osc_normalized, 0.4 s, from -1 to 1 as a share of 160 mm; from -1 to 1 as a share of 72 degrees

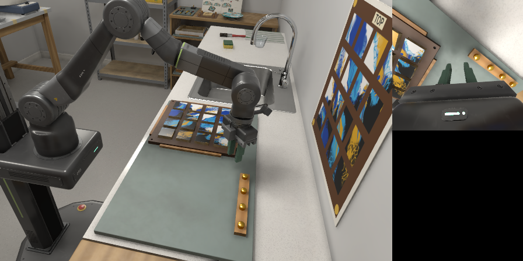R 705 -33 84, -1 0 -100, 64 -77 -1, 30. Base. Camera 675 -714 642, -11 81 -58, 98 17 5

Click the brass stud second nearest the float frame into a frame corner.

[0.190, -0.477, -0.045, -0.001, 0.004, -0.427, 0.46, 0.000, 0.000, 0.000]
